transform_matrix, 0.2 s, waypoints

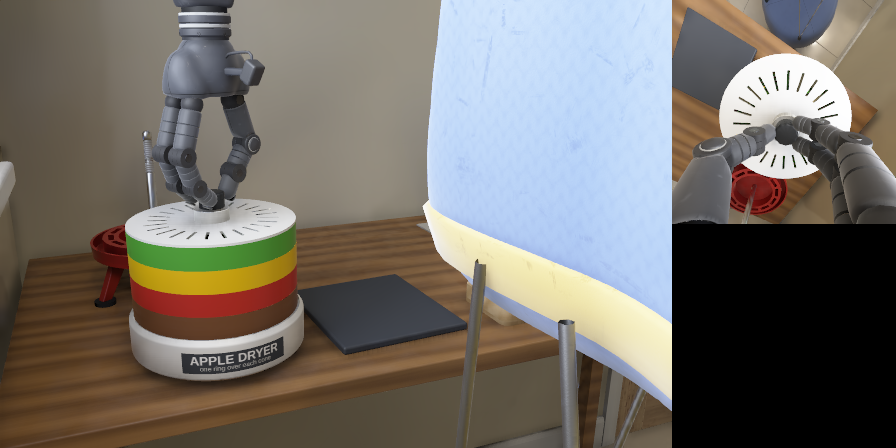R 623 162 216, 0 1 -100, -38 93 1, 20, tips 0 -22 177, 15 20 178, -15 22 178. Base. Camera -141 389 400, 85 -44 -28, -46 -89 0
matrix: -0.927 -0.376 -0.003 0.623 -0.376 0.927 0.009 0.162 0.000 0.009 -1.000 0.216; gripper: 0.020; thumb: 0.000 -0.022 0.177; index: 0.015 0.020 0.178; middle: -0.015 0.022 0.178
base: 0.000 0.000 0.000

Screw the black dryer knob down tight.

matrix: -0.911 0.412 0.010 0.622 0.412 0.911 0.009 0.164 -0.006 0.012 -1.000 0.216; gripper: 0.006; thumb: 0.000 -0.007 0.171; index: 0.015 0.010 0.174; middle: -0.015 0.010 0.174
